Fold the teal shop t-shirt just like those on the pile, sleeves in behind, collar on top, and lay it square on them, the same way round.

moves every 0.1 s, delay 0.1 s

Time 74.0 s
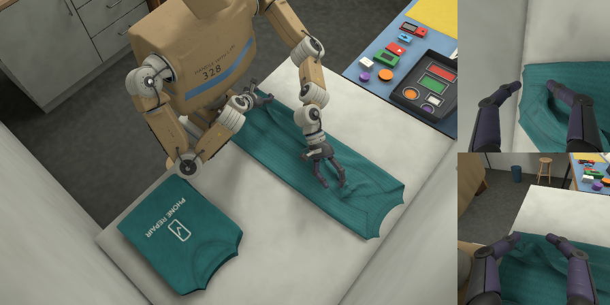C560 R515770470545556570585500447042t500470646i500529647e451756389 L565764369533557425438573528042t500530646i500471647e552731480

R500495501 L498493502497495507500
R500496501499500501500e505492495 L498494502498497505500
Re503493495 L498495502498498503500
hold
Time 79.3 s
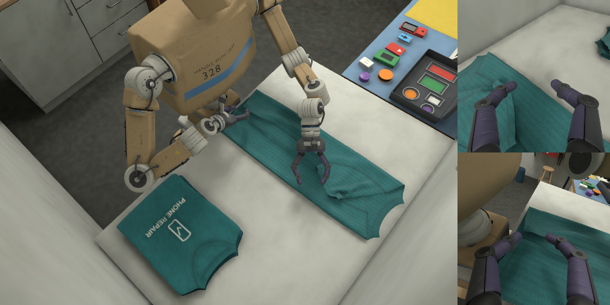C560 R492771451549550571586482453040t500471646i500528647e413750375 L550769375500559419400500500058t500538646i500463647e545747486

B478500500
B467500499
L498497503 B457500499
B448500499
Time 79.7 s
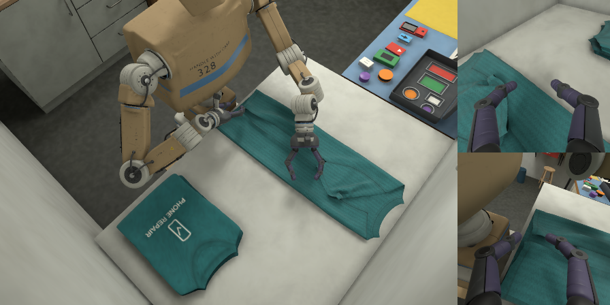C560 R484771458549550571586482453040t500471646i500528647e402750384 L541769382500559419400500500058t500538646i500463647e535747495

B441500499
B437500499
B436500500
B436500500
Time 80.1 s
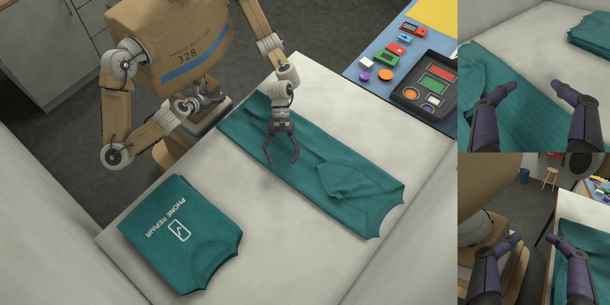C560 R464771476549550571586482453040t500471646i500528647e382750402 L522768399500559419400500501058t500538646i500463647e515747512

B436500499
B440500499
B447500499
B456500499
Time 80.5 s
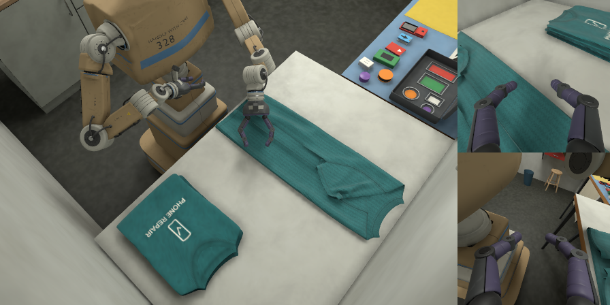C560 R444771493550550571586482453040t500471646i500528647e363750420 L502768417499559419400500501058t500538646i500463647e496747529

R502499500500499500500 B466500499
B477500500
R500500501500500500500 B488500500
hold
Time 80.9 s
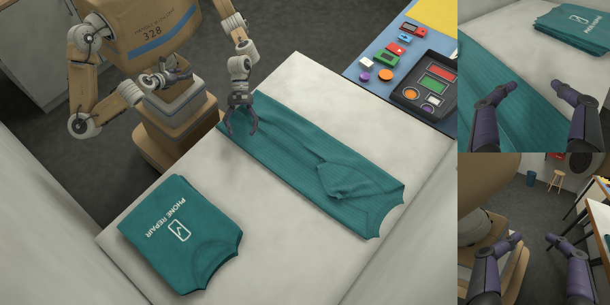C560 R435771502549550571586482453040t500471646i500528647e355750427 L492769425499559419400500501058t500538646i500463647e488747536

hold
R500498501
hold
hold
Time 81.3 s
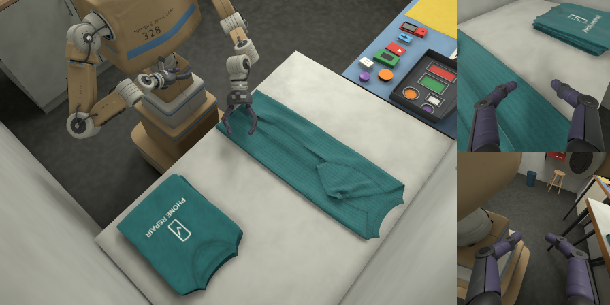C560 R435771502550550571586482453040t500471646i500528647e355750427 L492769425499559419400500501058t500538646i500463647e488747537

hold
R503498496500501501500t500498500i500502500 L502498506501502500500t500498500i500503500
R507497490499502502500i500503500 L505498512501503500500t500495500i500505500
R511497483498504504500 L509497518502505499500i500505500
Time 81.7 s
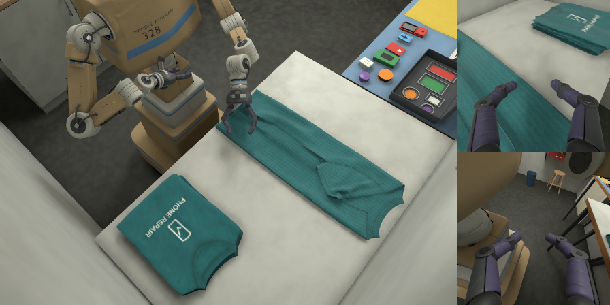C560 R436771500550550571586483452041t500470646i500528647e356749426 L493768427498560420400500503056t500537646i500464647e489747538

R514496478498505505500 L511497522504507499500t500495500i500504500
R517495471498506506500 L513496527505509500500t500494499i500509498
R520494466498507507500 L515497532505511500500t500499500i500502500
R522494464497508508500 L516497534506512499500
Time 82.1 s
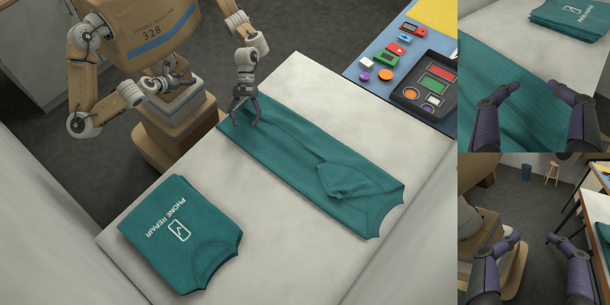C560 R442770489551556565583488445045t500469646i500530647e360743422 L498768436490564424401501513042t500530645i500471646e495746540

R523494463497508508500 L517497535507512499500t500501501
R523495463497508508500 L516496534506512499500e528476509
R523496464496508507500 L515497533506512499500e532472514
R525497466495506507500e524477492 L514499534507513499500e534468517
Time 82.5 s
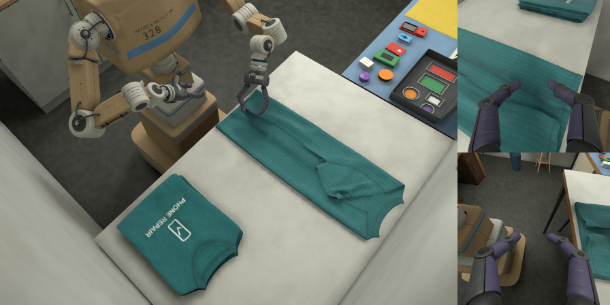C560 R451768471551564558577496436045t500469646i500531647e367736418 L505767450480570431405502530044t500531646i500470647e506738545

R527499467495505508500e527470492 L512501534507513499500e531467518
R528503469494504507500e530471496 L510504531507513499500e523470515
R531506470493502507500e535470500 L507507530507513498500e517472511
R532509473492501507500e541473505 L504510528507513497500e512477507
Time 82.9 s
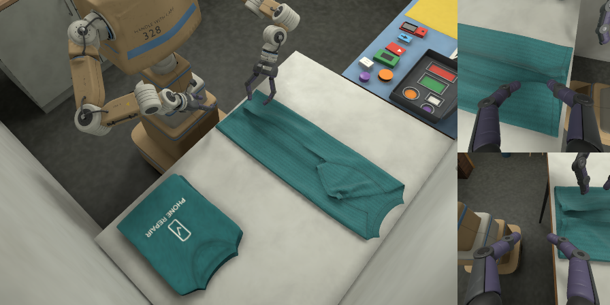C560 R463770456546573550573500432045t500469646i500531647e380724416 L511769463470577443412501547044t500531646i500470647e517727552

R532510475491500506500e543472510 L502510526507513497500e508479503
R528510479492499505500e540476513 L501509523506511497500e505483500
R523507482493499504500 L500507519505509497500e503486499
R517505488494500503500 L499506514503508498500e501490497
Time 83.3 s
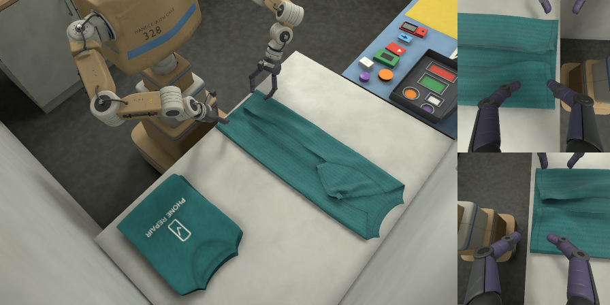C560 R476774445538582543574501433045t500469646i500531647e397714420 L512774474466583456422501562044t500531646i500470647e520720554

R511504492496500502500 L499503510502505499500e501492497
R505502497 L498501506e500496496
R501500500 L498499502501501500500
R499499501 L498499501
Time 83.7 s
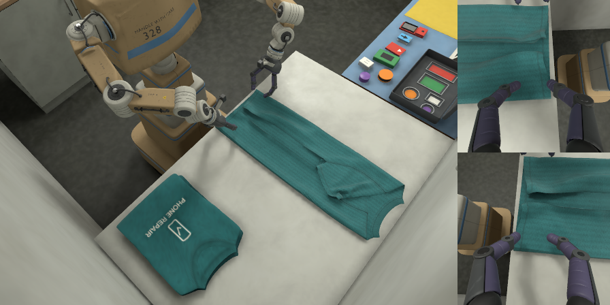C560 R480776441536585540574500433045t500469646i500531647e402712423 L513776477464585460425500567044t500531646i500470647e520719554

hold
hold
hold
R498499502 L497498501
R497499502
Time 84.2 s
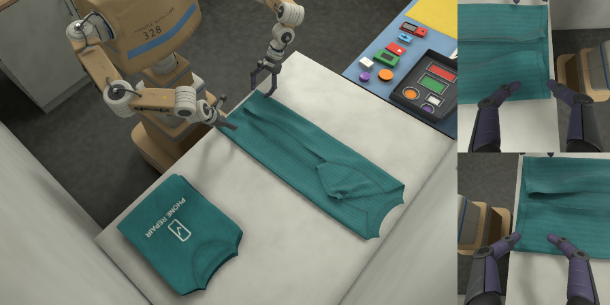C560 R480776441536585539574500433045t500469646i500531647e402712423 L512776477464585461426500567044t500531646i500470647e520719554

L497499501
hold
hold
hold
R499504501 L499504501
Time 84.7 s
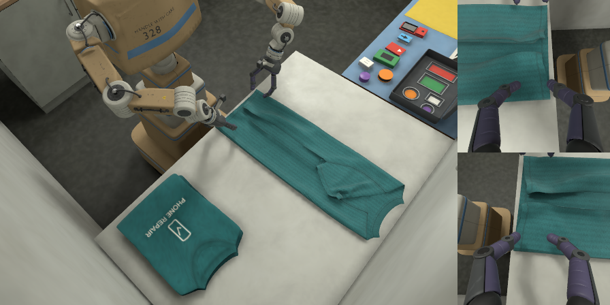C560 R480776441536585539574500433045t500469646i500531647e401712423 L512776477464585461426500567044t500531646i500470647e520719554

R499510501 L500510500
R500513501 L501513500e499500497
R500513501 L501513499e499497498
R500511501 L501511500e499498497
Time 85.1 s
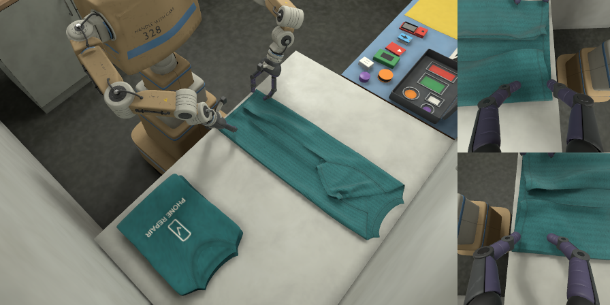C560 R480781441536585540574500433045t500469646i500531647e402715424 L513781476464585461426499567044t500531646i500470647e520719553

R500508501 L500507500e498499496
R499506502 L499506501e498500496
R499504501 L499505501e498499496
R499504501 L499504500e498499496
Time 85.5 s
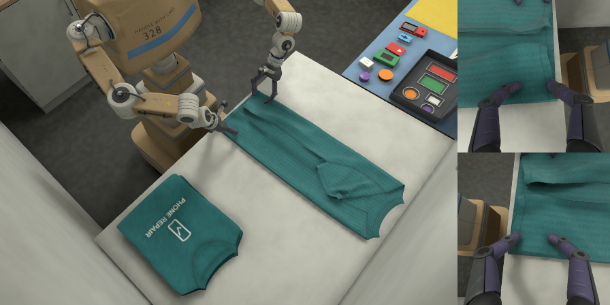C560 R480785441536585540574500433045t500469646i500531647e403716424 L513785476464585461426500567044t500531646i500470647e520719553

R499503501 L500503501e499498496
R498503501 Li500499500
hold
Lt500499499i500498500
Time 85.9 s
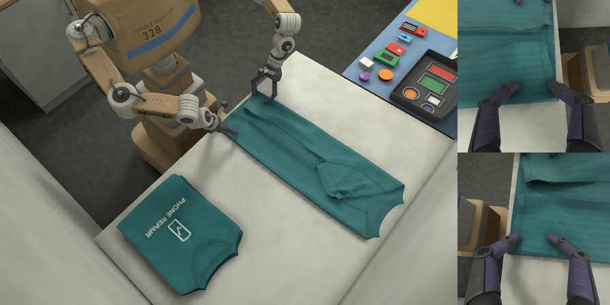C560 R480786441536584540574500433045t500469646i500531647e403717425 L513785476464584460426500567044t500532646i500471646e520718553

hold
R499502501499500501500t500505500i500495500 Lt500495500i500504501
R500502500 L500502500t500496500
R500503499i500495500 L501502500
R500503499t500505500i500495500 L501502500t500495500i500505500
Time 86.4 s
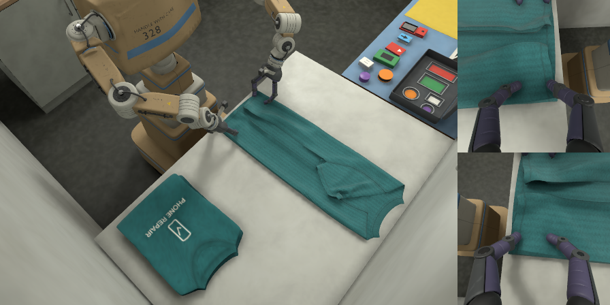C560 R481786441536585539574500433039t500472646i500528647e404716425 L514785475464584460426500567039t500529646i500473647e520718552

R500502499t500505500i500495500 L500502500i500505500
R500502499i500495500 L500502500i500505500
R500503500t500505500i500495500 L500502500t500495500i500505500
R500503499t500505500i500495500 L501503500i500505500
